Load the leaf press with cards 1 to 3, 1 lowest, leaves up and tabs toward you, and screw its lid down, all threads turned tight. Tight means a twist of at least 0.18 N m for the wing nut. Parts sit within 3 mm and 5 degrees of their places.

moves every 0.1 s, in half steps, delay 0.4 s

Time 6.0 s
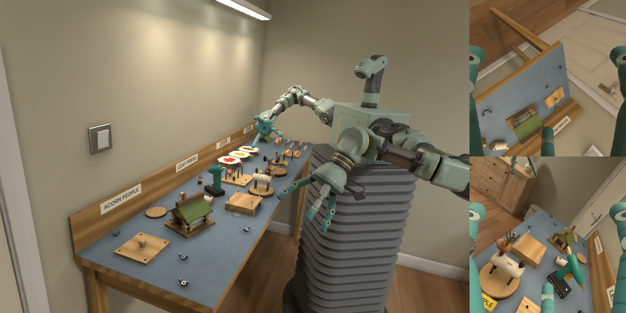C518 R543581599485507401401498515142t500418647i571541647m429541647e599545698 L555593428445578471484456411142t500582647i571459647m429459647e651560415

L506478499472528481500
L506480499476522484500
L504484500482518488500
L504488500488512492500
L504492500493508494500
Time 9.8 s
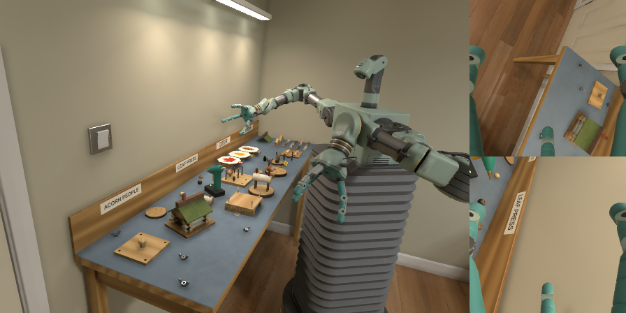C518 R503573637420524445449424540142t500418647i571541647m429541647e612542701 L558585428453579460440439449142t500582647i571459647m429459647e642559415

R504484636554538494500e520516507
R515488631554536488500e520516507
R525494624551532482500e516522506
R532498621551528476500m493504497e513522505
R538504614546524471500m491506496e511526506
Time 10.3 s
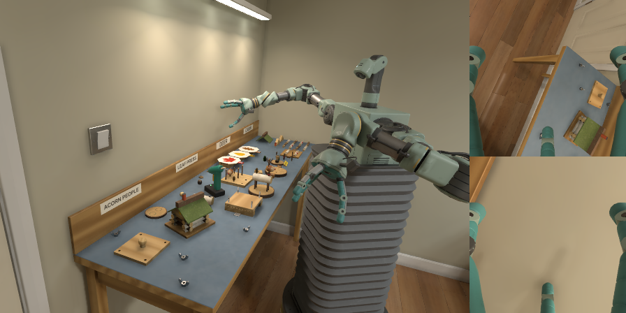C518 R496568668407532484465408519142t500418647i571541647m429541647e618543703 L558585428453579460440439449142t500582647i571459647m429459647e642559415

R543508606544518466500m489506496e509526505
R546510593541514463500m489506496e504528505
R553510582537508460500m491505496e506524504
R556510570535504459500m494503497e499524503
R559510557532500458500m501500500e499522503
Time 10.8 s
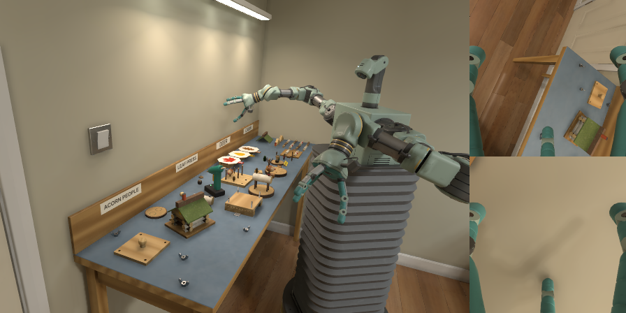C518 R502568692411544516455411495142t500418647i571541647m435538649e621545703 L558585428453579460440439449142t500582647i571459647m429459647e642559415

R560508548529496457500m504498502e499522503
R557506541526494459500m505497502e496518502
R554504535524492459500e492518501
R550504531521490463500e492518501
R548502525519488463500e494514501
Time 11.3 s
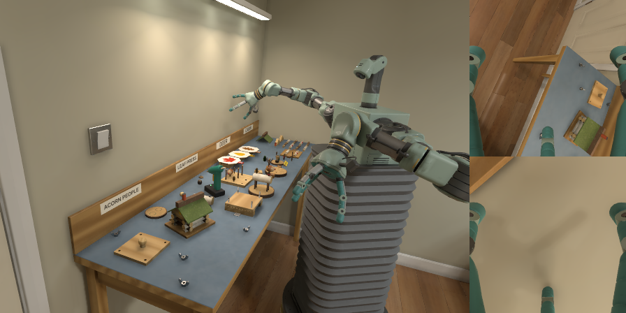C518 R513571710428559536432431476142t500418647i571541647m424544644e624550704 L558585428453579460440439449142t500582647i571459647m429459647e642559415

R544500522518486466500e494512501
R540498518514486468500e489510500
R537496515514486472500e489510500
R531496511511486476500e491508499
R526496511510488478500
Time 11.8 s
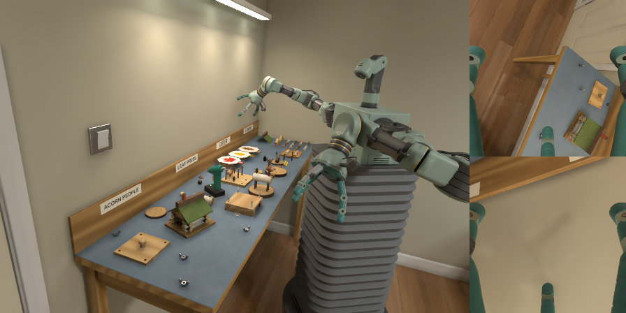C518 R525573718444571543418459461142t500418647i571541647m429541646e624553705 L558585428453579460440439449142t500582647i571459647m429459647e642559415

R523496508507490482500
R518496506507492486500
R515496504504494489500
hold
R507496501501498497500
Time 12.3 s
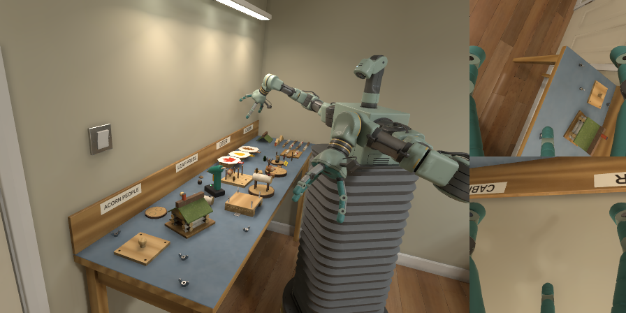C518 R533573721455577545416481449142t500418647i571541647m429541646e623555705 L558585428453579460440439449142t500582647i571459647m429459647e642559415

hold
hold
hold
hold
hold
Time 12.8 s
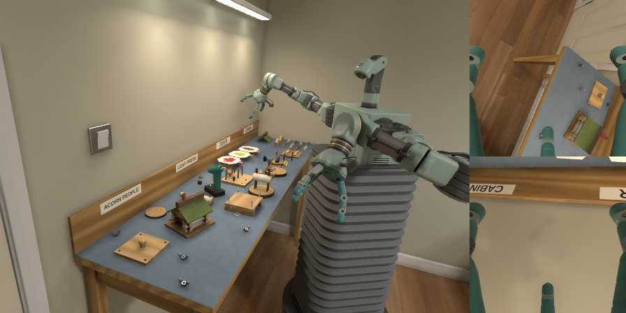C518 R535573722459579545418489444142t500418647i571541647m429541646e623555705 L558585428453579460440439449142t500582647i571459647m429459647e642559415

R504496498
R504494498
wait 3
R503516501494500496500t500503500i498499500m503499500
R503538501489500489500t500504501i495497502m506497502
R503566501481500482500t500515504i481489505m519489505
R501584502475500478500t500503501i496497502m505497502
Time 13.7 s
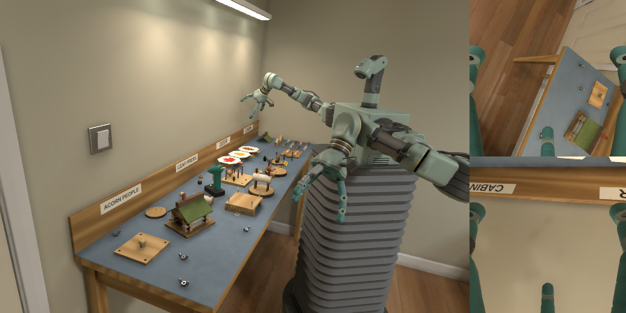C518 R535572722459579545418490444142t500418647i571541647m429541646e623555705 L558585428453579460440439449142t500582647i571459647m429459647e642559415

R499598503471500473500t500511502i486492503m514492503
R499604503468500472500t500493497i509505496m491505496
R499606503468500472500
R501606502468500472500
R501606502468500472500t500497499m494503498
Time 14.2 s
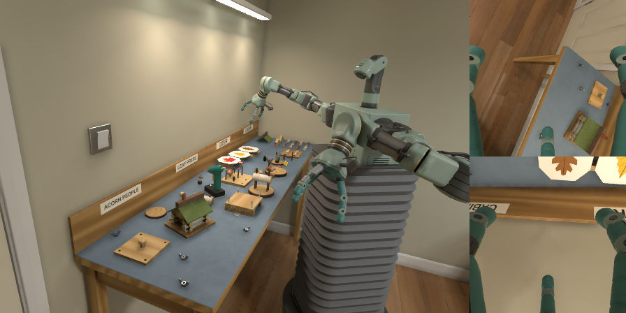C518 R536584722468588536417492445124t500427649i560534650m441534650e622555704 L558585428453579460440439449142t500582647i571459647m429459647e642559415

R501606502468500472500
R501600502472500475500
R501590502478500479500e441522484
R500572500486500487500e457518486
R502556499e471510493
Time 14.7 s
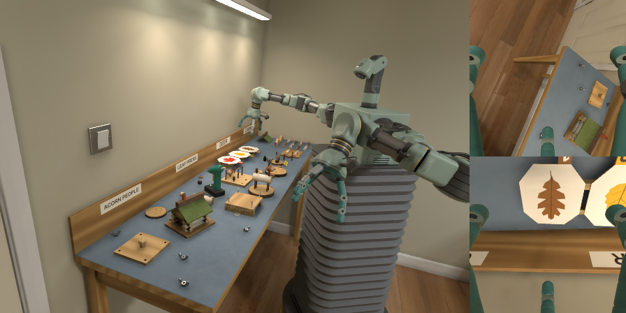C518 R536608722488598513416497447140t500421646i567539647m433539646e613558703 L558585428453579460440439449142t500582647i571459647m429459647e642559415

R502532499
R504512498500500500500
hold
hold
hold
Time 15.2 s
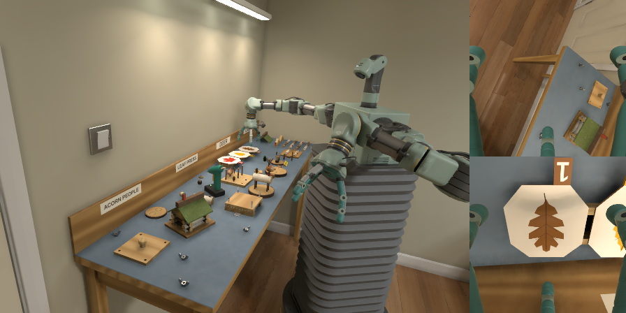C518 R536626722500600500415500447141t500421646i568539647m432539646e603562700 L558585428453579460440439449142t500582647i571459647m429459647e642559415

R502508499
R503520501
R504530500
R504530500
R504530500
R504530500
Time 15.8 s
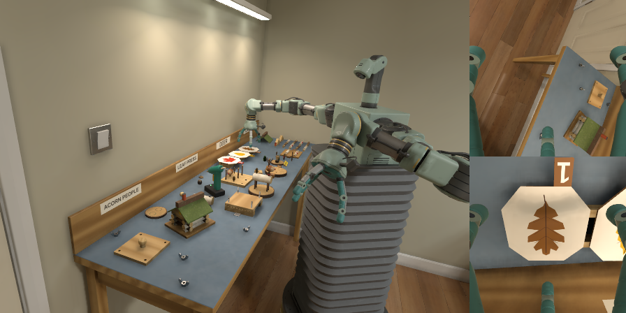C518 R536628722500600500415500447141t500421646i568539647m432539646e602563700 L558585428453579460440439449142t500582647i571459647m429459647e642559415

R503530501
R502526499
R502516499
hold
hold
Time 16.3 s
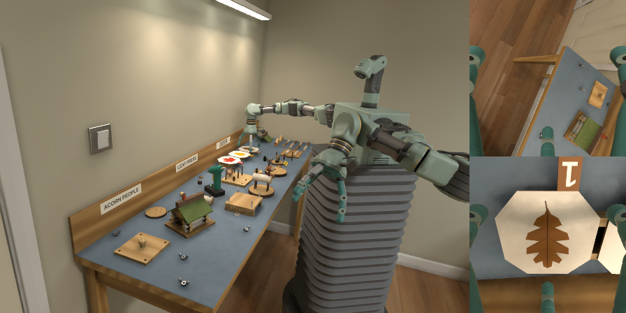C518 R536635723500600500415500447141t500421646i568539647m432539646e602564700 L558585428453579460440439449142t500582647i571459647m429459647e642559415

hold
Rt500506500i496498500m504498500
Rt500513500i489494500m511494500
Rt500505501i495497502m505497502
Rt500498500i500501500m501500500
Rt500501501i495497502m506496502
Rt500507502i488493502m513492502
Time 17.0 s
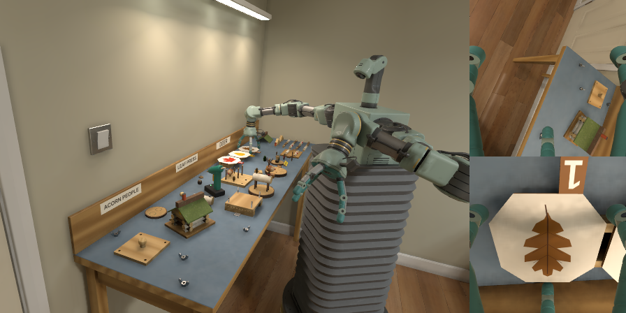C518 R536638723500600500415500447135t500425647i566538647m434538646e601565699 L558585428453579460440439449142t500582647i571459647m429459647e642559415

R502494499t500512502i483490502m517490502
R502482499
R502466499i484493502
R502444499
R502428495
R501408482m517491503
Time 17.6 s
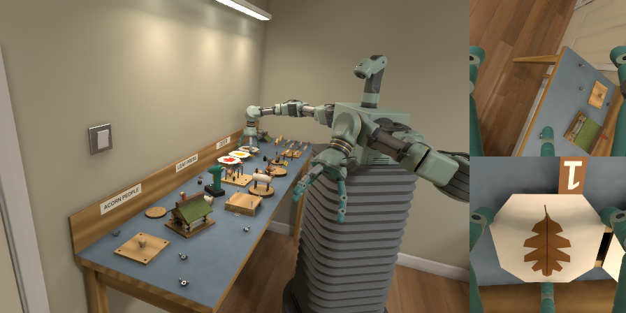C518 R536638723500600500415500447126t500428647i562534647m438535647e601565699 L558585428453579460440439449142t500582647i571459647m429459647e642559415

R501396461
R498400429
R495416402500498500500
R494428385
R492432379 L502498499
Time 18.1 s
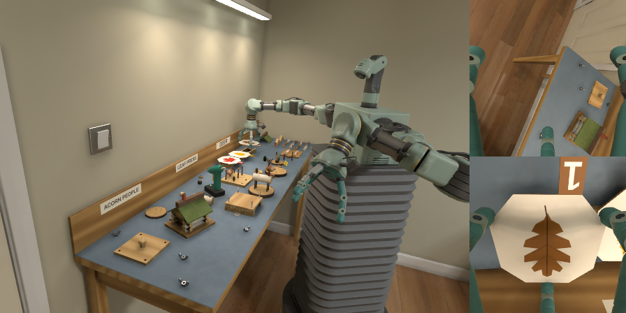C518 R536625721500600500415500447126t500428647i561535647m438535647e603563700 L558585428453579460440439449142t500582647i571459647m429459647e642559415

R492434379
R491434378500498500500
R494434379
R494434379
R494434379
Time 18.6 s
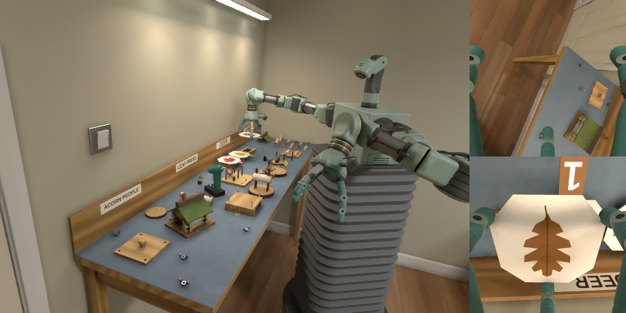C518 R534608700500600500416500446126t500428647i561535647m438535647e605559701 L558585428453579460440439449142t500582647i571459647m429459647e642559415

R493436377
R492440375497498499500
R493448372e436458462
R492462371e434454457
R493474366
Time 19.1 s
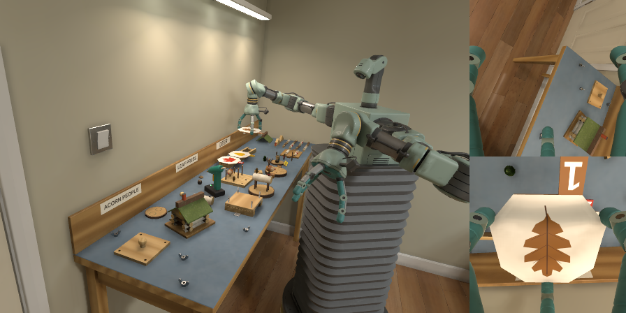C518 R532594674500600501416500445126t500428647i561535647m438535647e596557698 L558585428453579460440439449142t500582647i571459647m429459647e642559415

R492484364500498500500
R492492364i484494502
R492496364
R492498364
R492498364
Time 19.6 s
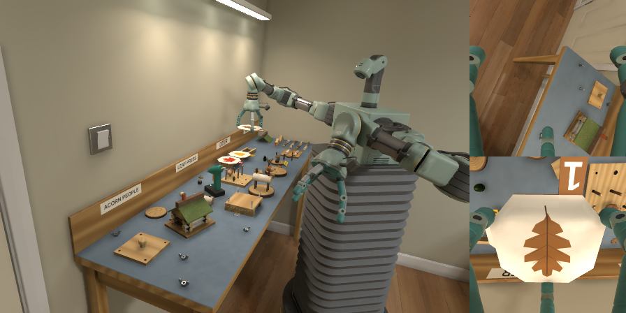C518 R530585646500600500417500445126t500428647i561535647m438535647e583549690 L558585428453579460440439449142t500582647i571459647m429459647e642559415

R493498366498498501500
R493498366e428488403
R493498366498498501500e432490397
R492498364e435492389
R492498364e442490386
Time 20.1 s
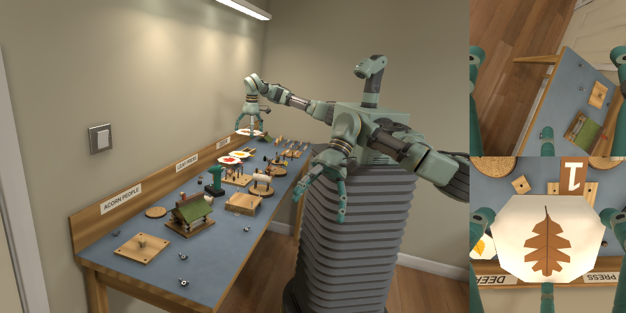C518 R528585616500600501417501444126t500428647i561535647m437535647e567543675 L558585428453579460440439449142t500582647i571459647m429459647e642559415

R492498364498498501500t499509501m518492502e449490381
R493498366e455492376
R493496366e462494371
R493496368498498501500e468500370
R493498368
